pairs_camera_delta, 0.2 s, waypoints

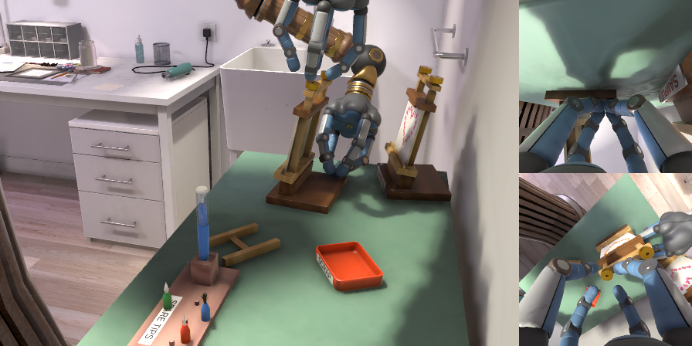R 96 -190 940, -16 88 45, 97 24 -11, 45, tips 0 -33 179, 33 0 179, 1 33 179, -33 0 178. L 164 -6 1117, -31 88 -37, 84 43 34, 4, tips 0 8 175, 10 -4 176, -1 -16 179, -15 -1 178. Camera 1283, 1 -92 -39

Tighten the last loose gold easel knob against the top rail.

R: position x=+2 y=-9 z=-4 rotation rx=-0.1 ry=+0.0 rz=+0.1 grip=+1 thumb thumb_x=+0 thumb_y=+0 thumb_z=+0 index index_x=+0 index_y=-1 index_z=+1 middle middle_x=+0 middle_y=+0 middle_z=+0 ring ring_x=+0 ring_y=+1 ring_z=+0 | L: position x=-2 y=+5 z=+2 rotation rx=+0.2 ry=-0.1 rz=+0.1 grip=+5 thumb thumb_x=+0 thumb_y=+6 thumb_z=+4 index index_x=+5 index_y=+4 index_z=+3 middle middle_x=+2 middle_y=+2 middle_z=-1 ring ring_x=+0 ring_y=+1 ring_z=+0
